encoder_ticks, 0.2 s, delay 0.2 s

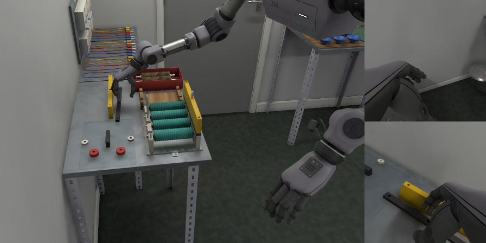R joints -3 34 78 36 -38 14, 451 -522 60, 6 15 -99, 95 -32 1, 43, tips 15 18 124, 23 76 125, 5 76 126, -13 76 122, -34 77 110. L joints -39 62 132 17 -50 51, 355 387 235, 0 0 -100, -100 0 0, 96, tips 15 12 123, 26 -105 124, 5 -106 125, -16 -106 122, -40 -102 103. Torso joints 668. Base. Camera 840 729 836, -39 -71 -58, -88 47 2
2010,2437,2931,2454,1617,2209,43,15,18,124,23,76,125,5,76,126,-13,76,122,-34,77,110,1609,2757,3555,2238,1474,2626,96,15,12,123,26,-105,124,5,-106,125,-16,-106,122,-40,-102,103,668,0,0,2048

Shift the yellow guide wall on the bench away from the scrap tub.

2120,2453,2829,2418,1571,2144,44,15,18,124,23,76,125,5,76,126,-13,77,122,-34,77,110,1607,2760,3555,2237,1475,2629,96,15,12,123,26,-105,124,5,-106,125,-16,-106,122,-40,-102,103,668,0,0,2048
